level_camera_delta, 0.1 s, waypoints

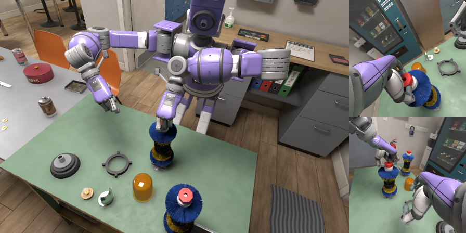R -188 518 565, 36 92 15, 38 0 -93, 30, tips 16 16 107, 16 78 108, 6 44 75, -10 40 66. L -2 531 487, 0 100 0, 30 0 95, 18, tips 16 -23 107, 17 -69 108, 6 -44 66, -10 -41 58. Base. Camera 776, 5 70 71, 100 -8 0

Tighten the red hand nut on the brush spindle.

R500500500500499500501t500501499i500500500m500500500r500500500 L498500500501533501485t501488496i502514494m500500499r500499499 B500500500
